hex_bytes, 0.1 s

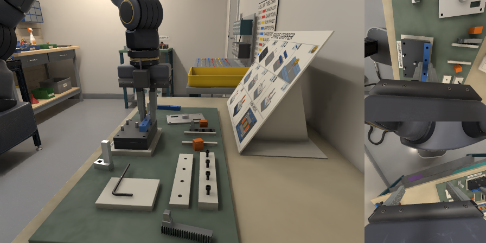R -372 -55 213, 0 100 0, 31 0 95, 110. L -83 185 524, 0 100 0, 100 0 -9, 13. Base. Camera 266, 0 36 93, 100 1 0

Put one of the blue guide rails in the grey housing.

8008008008008008000007FD80482D800800800FFF800800800
